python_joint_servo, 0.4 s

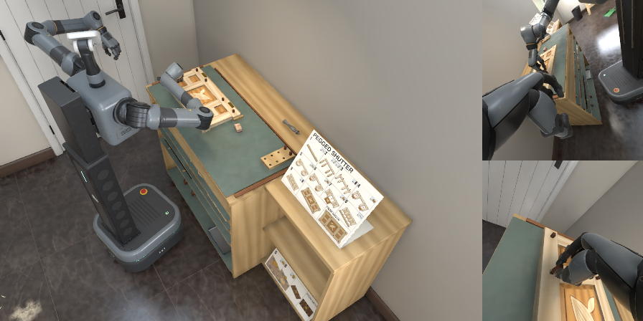R joints 58 37 -68 113 42 -60 38, 518 96 906, 6 3 -100, 63 77 6, 0, tips 16 37 123, 24 56 125, 6 45 63, -14 43 56. L joints 67 123 -94 99 -30 76 71, 368 452 1004, 0 0 -100, -17 99 0, 20, tips 17 -21 107, 26 -72 109, 6 -44 75, -13 -40 67. Torso joints 627. Base. Camera -488 -1356 2294, 47 45 -76, 69 -73 0
right.servo_j([1.009, 0.639, -1.188, 1.967, 0.726, -1.047, 0.671])
right.gripper.move(0.000)
right.move_thumb(0.016, 0.037, 0.123)
right.move_index(0.024, 0.056, 0.125)
right.move_middle(0.006, 0.045, 0.063)
right.move_ring(-0.014, 0.043, 0.056)
left.servo_j([1.169, 2.153, -1.634, 1.726, -0.532, 1.318, 1.242])
left.gripper.move(0.020)
left.move_thumb(0.017, -0.021, 0.107)
left.move_index(0.026, -0.072, 0.109)
left.move_middle(0.006, -0.044, 0.075)
left.move_ring(-0.013, -0.040, 0.067)
torso.move(0.627)
base.move(0.000, 0.000, 0.000)

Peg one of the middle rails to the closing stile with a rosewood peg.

right.servo_j([0.987, 0.632, -1.204, 1.953, 0.693, -1.027, 0.673])
right.move_thumb(0.021, 0.050, 0.119)
right.move_index(0.023, 0.043, 0.119)
left.servo_j([1.169, 2.154, -1.633, 1.727, -0.532, 1.317, 1.242])
left.move_index(0.026, -0.071, 0.109)
left.move_middle(0.006, -0.043, 0.074)
left.move_ring(-0.013, -0.041, 0.067)
